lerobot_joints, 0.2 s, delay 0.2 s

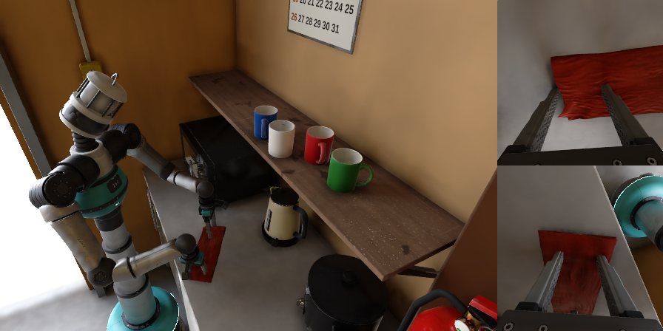R joints 27 16 -41 90 42 -92 -56, 381 -24 17, -1 26 -97, -99 -12 -2, 49. L joints 10 30 -23 107 32 -98 -143, 352 197 14, 9 -3 -100, 15 -99 4, 64. Torso joints 411. Camera 790 -709 1055, -23 79 -57, 96 29 0
{"right_j1.pos": 27.2, "right_j2.pos": 16.2, "right_j3.pos": -40.6, "right_j4.pos": 90.3, "right_j5.pos": 41.7, "right_j6.pos": -92.0, "right_j7.pos": -55.7, "right_grip.pos": 62, "left_j1.pos": 10.1, "left_j2.pos": 30.4, "left_j3.pos": -22.5, "left_j4.pos": 106.9, "left_j5.pos": 31.7, "left_j6.pos": -97.7, "left_j7.pos": -142.9, "left_grip.pos": 80, "t1.pos": 411.4}

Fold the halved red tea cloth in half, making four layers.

{"right_j1.pos": 27.2, "right_j2.pos": 16.2, "right_j3.pos": -40.7, "right_j4.pos": 90.2, "right_j5.pos": 41.6, "right_j6.pos": -91.9, "right_j7.pos": -55.8, "right_grip.pos": 62, "left_j1.pos": 10.2, "left_j2.pos": 30.2, "left_j3.pos": -22.9, "left_j4.pos": 106.5, "left_j5.pos": 31.6, "left_j6.pos": -97.3, "left_j7.pos": -143.1, "left_grip.pos": 72, "t1.pos": 411.0}
